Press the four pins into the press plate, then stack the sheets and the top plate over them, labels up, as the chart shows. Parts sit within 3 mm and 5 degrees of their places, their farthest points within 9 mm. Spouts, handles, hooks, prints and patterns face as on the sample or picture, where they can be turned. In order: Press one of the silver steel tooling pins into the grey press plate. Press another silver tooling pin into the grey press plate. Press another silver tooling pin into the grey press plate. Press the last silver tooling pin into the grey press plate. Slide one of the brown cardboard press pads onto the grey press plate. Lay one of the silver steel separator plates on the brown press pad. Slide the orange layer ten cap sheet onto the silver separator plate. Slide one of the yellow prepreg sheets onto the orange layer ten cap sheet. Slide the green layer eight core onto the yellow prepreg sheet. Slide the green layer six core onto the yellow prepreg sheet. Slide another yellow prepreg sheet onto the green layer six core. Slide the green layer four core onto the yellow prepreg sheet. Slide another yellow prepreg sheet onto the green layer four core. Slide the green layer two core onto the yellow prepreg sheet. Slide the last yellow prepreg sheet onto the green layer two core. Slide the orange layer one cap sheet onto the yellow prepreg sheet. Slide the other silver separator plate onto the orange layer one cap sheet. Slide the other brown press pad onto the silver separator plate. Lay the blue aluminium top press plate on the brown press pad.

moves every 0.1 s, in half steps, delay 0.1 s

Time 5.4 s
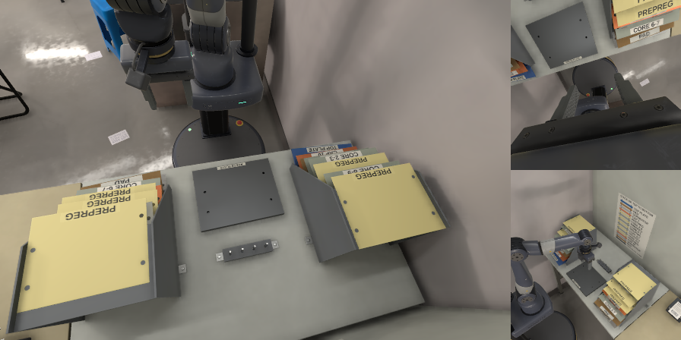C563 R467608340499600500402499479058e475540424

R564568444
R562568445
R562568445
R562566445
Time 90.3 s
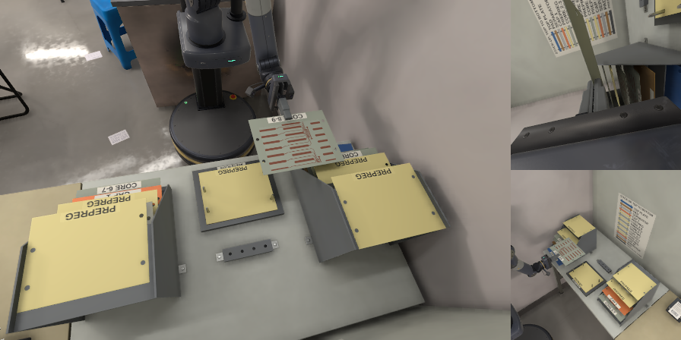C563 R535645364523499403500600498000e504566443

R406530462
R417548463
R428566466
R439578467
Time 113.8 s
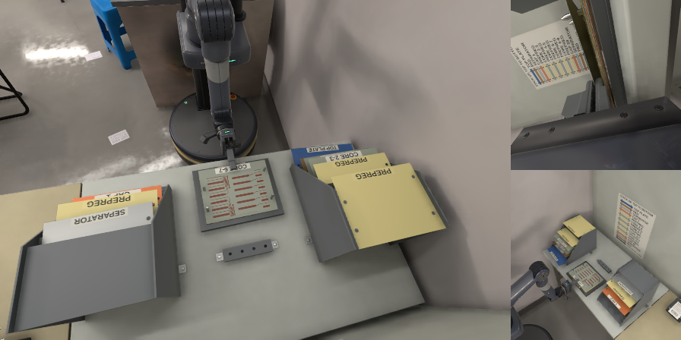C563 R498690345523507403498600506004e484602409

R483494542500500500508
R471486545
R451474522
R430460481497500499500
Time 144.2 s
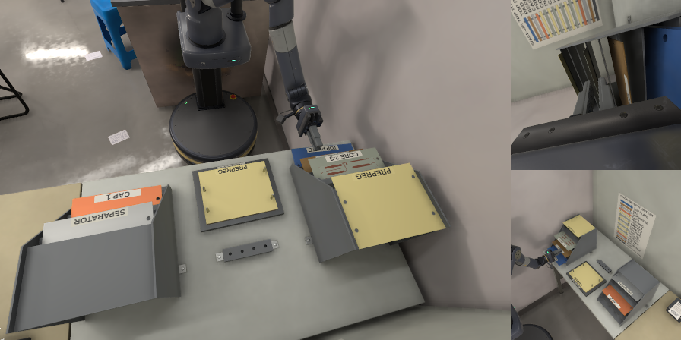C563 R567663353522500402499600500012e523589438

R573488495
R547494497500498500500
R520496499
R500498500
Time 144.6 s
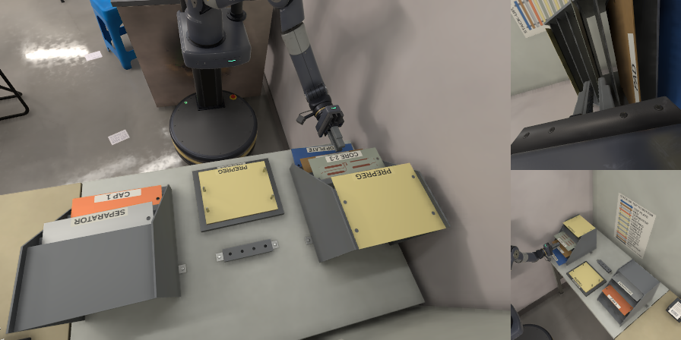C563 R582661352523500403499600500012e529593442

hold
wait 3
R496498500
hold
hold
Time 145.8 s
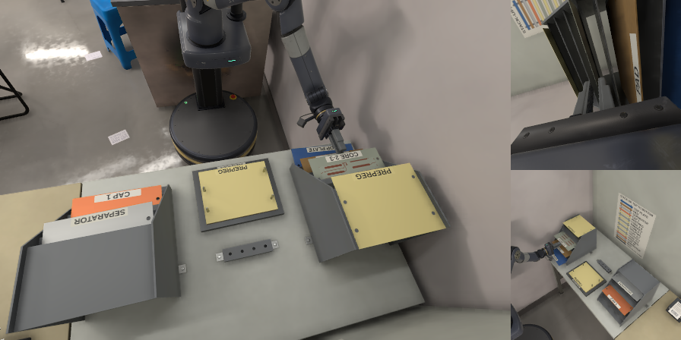C563 R582661348523499403500600499012e529596440

R502498481
R499498494
hold
R499498503500500500488
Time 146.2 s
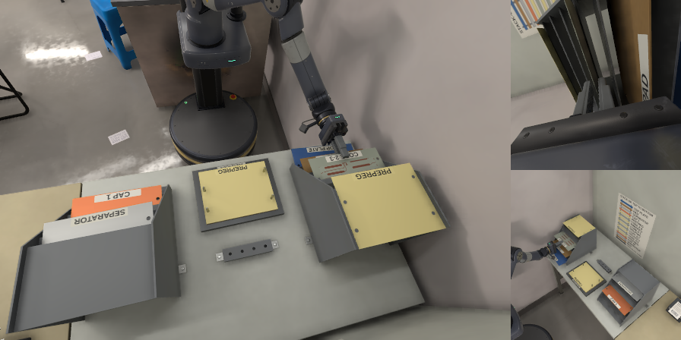C563 R583661344523499403500600499012e529598438

hold
hold
R496496502
R495496504
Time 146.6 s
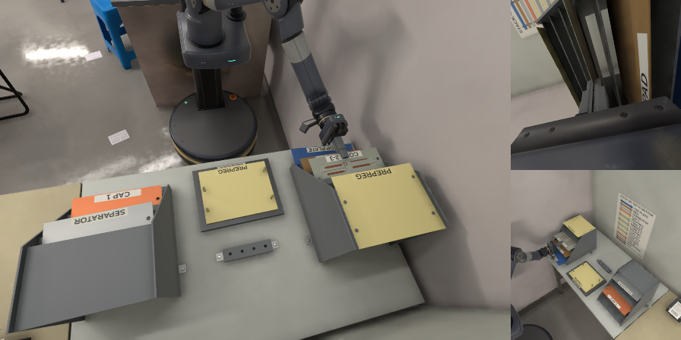C563 R583661344523500403500600499000e529598438

R492492520497500499500
R489490541
R482490569
R477494589
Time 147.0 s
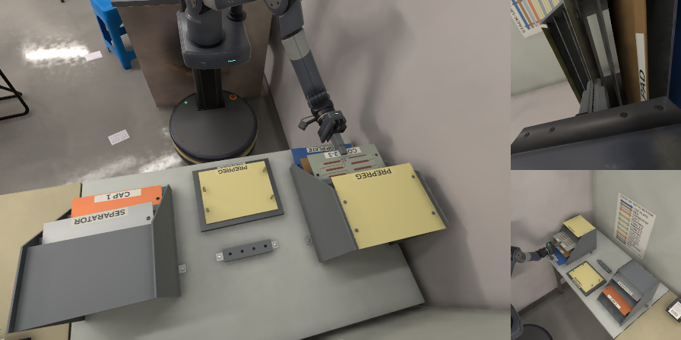C563 R582660348523499403500600499000e529595440

R475496599
R474496602497502499500
R473496604
R469496602
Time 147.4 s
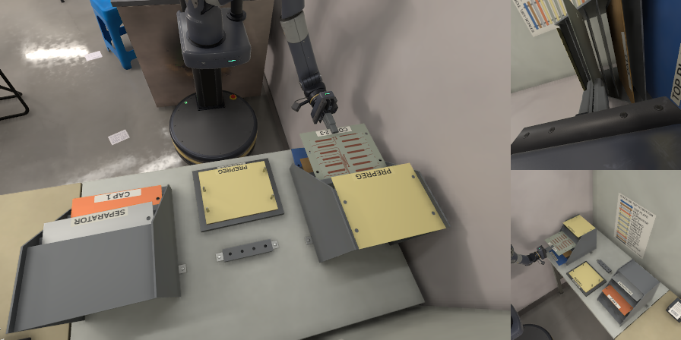C563 R578660369523498403500600498000e531587449

R455498586
R439496566500502500500
R418496524
R404498482
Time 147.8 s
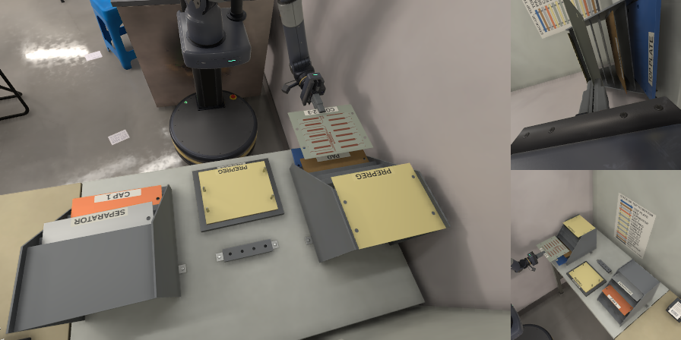C563 R568660388522498403500600498000e532581458

R397500463
R399500462
R399498462500500500500
R399498462
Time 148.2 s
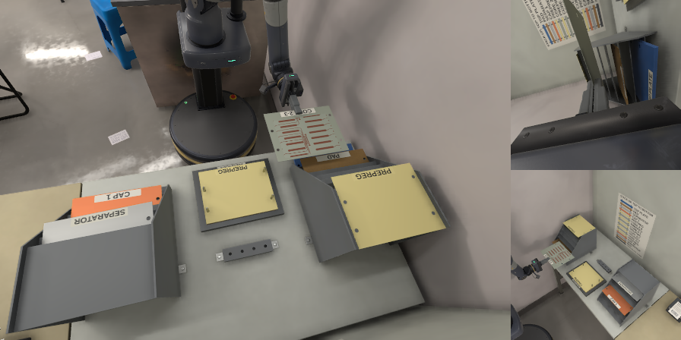C563 R547660382522498403500600498000e523578449

R402498463
R401502461497500499500
R405510455
R411522450
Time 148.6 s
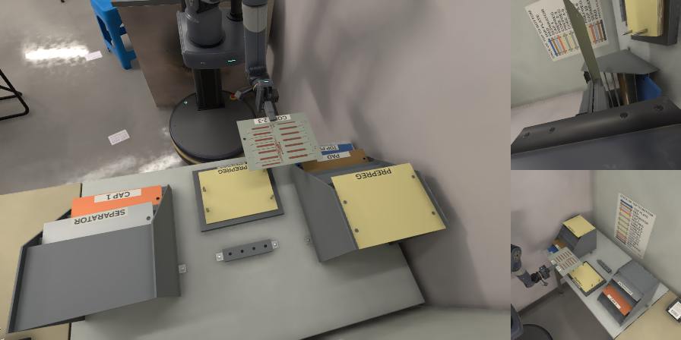C563 R526660374523498403500600498000e510577435

R418532442
R429542437500500500500
R440554431
R451558432
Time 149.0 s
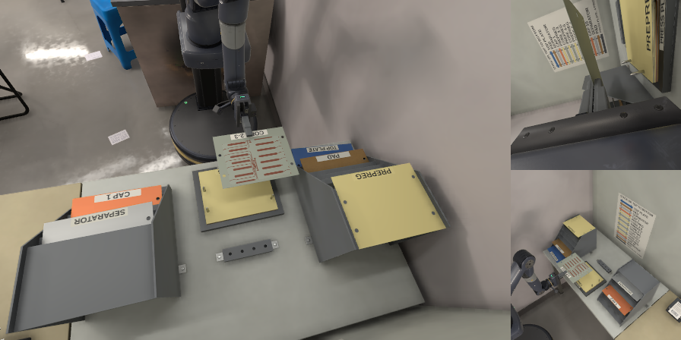C563 R508667361523498403500600498000e494584421

R459554440
R467544451
R477530467
R486518480
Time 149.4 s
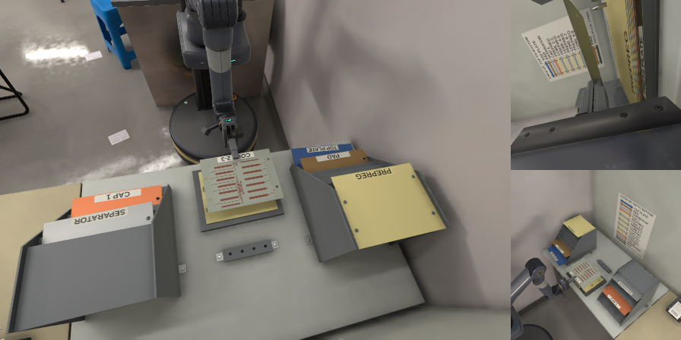C563 R499679348523498403500600498000e484596412

R492506493
R497500499
hold
hold
hold
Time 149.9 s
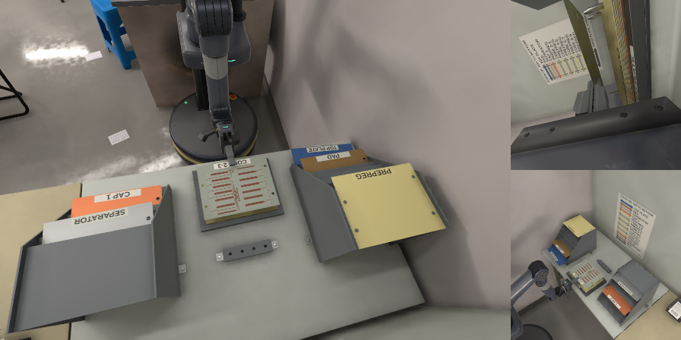C563 R497682345523498403500600498000e482599410

hold
R501498502
hold
R501498502
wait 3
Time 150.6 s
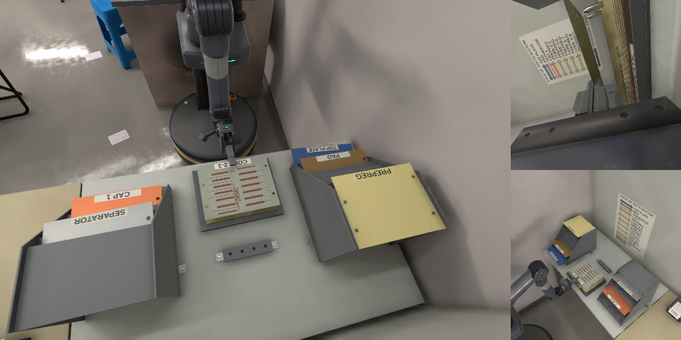C563 R497682345523498403500600498000e483599410

R499502503500500500500
R499506503501500502500
R499514503
R499518503
R498518501504500500500
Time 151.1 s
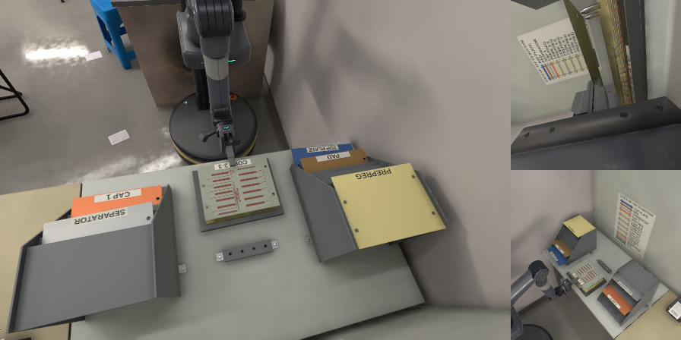C563 R498684345523499403499600499000e483600410

R498514501507500501500
R498514501508500503500
R499514503508500503500
hold
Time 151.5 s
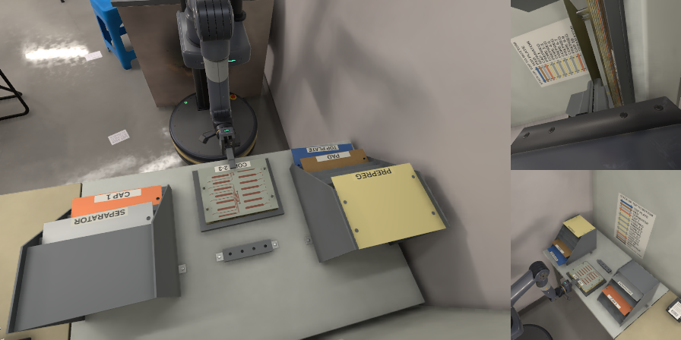C563 R497688345523504403498600504000e483601409

R499500503502500499500
R498498501
hold
R498498501500500500510
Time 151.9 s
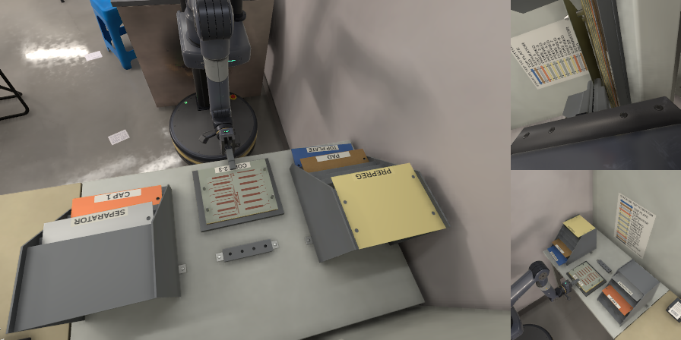C563 R497689345523507403498600506000e483601409

R499498503500500500507
hold
hold
R499498503
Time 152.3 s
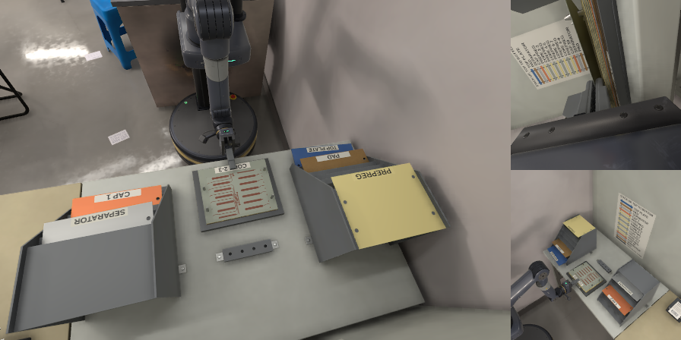C563 R497689345523507403498600507004e483601409

R495498518
R491496536500500500508
R494490547
R507482546
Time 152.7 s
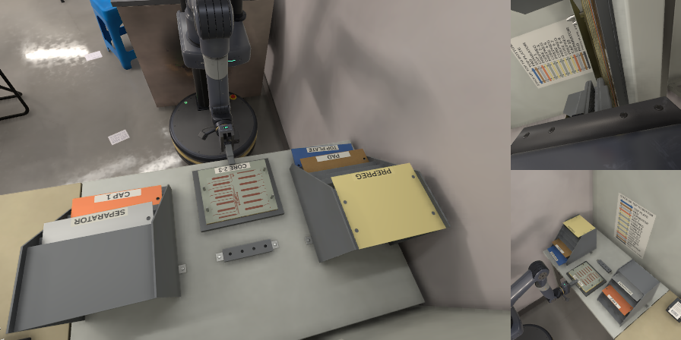C563 R496688350523507403498600507011e483600410

R539468521497500499500
R566454490
R583446475497500499500
R585446474
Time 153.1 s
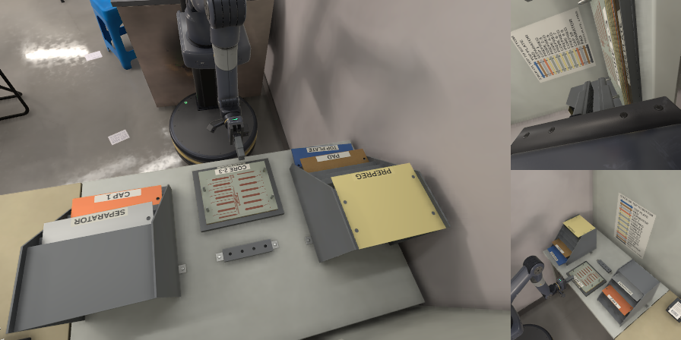C563 R507681352523506403498600506012e490595414

R584446472497500499500
R583446473
R581448474498502501500
R583446473497502499500
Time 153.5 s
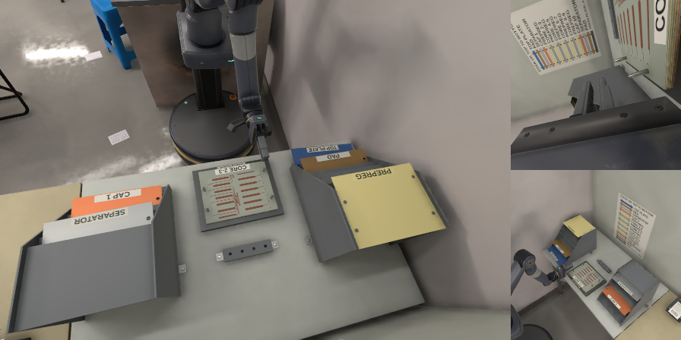C563 R526669346523504403498600504012e501587422

R582450476497500499500
R581448474
R583446473497500499500
R581446474
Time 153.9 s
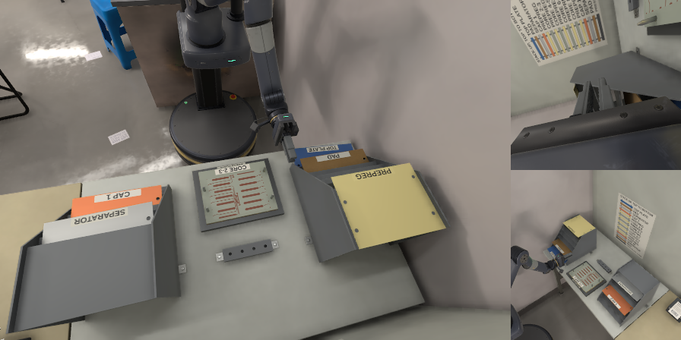C563 R544658339522503402499600502012e508583429

R583446475
R583446475497498499500
R581450474
R581452474497500499500
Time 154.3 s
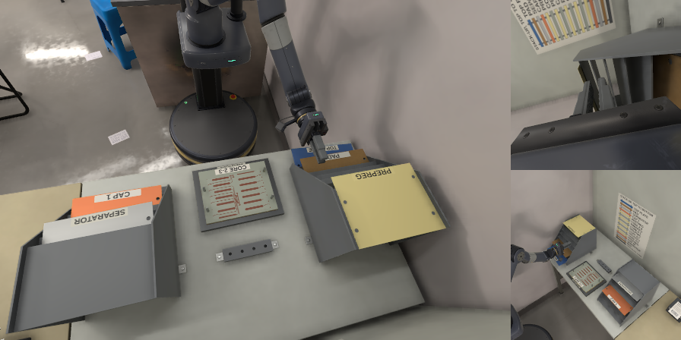C563 R563647333522501402499600501012e514583433

R587458478
R587468482
R574480488
R557490494
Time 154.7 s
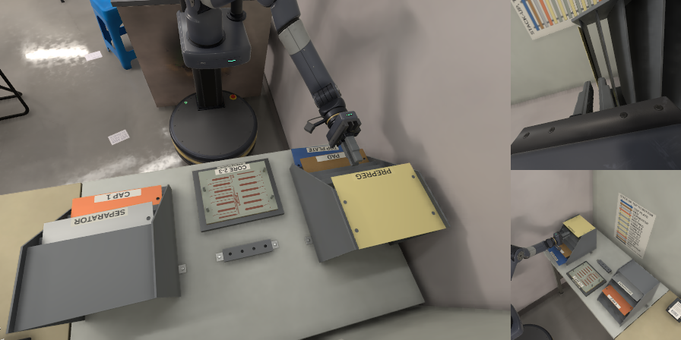C563 R582639328522500402499600500012e521589435

R530496497
R506498499
hold
R496498502
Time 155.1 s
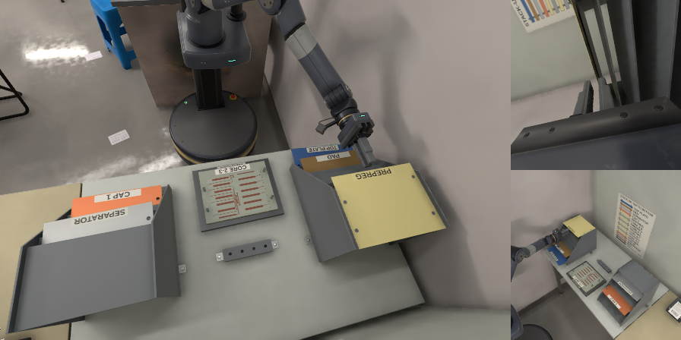C563 R588638327522500402499600500012e524594435

hold
hold
hold
R496498500
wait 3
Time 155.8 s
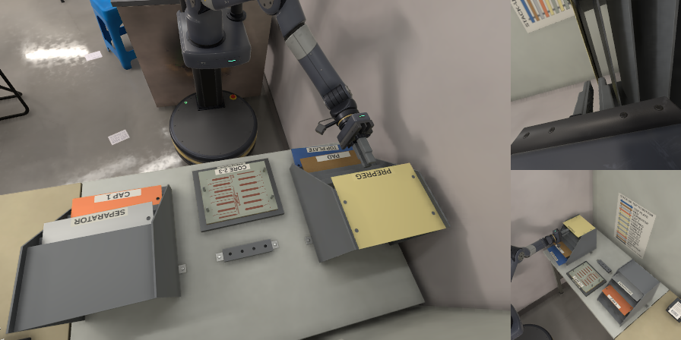C563 R588639327522500402499600500012e524595435

R500498487
R504496471499500498500
R505498464
R507498468
R502496481
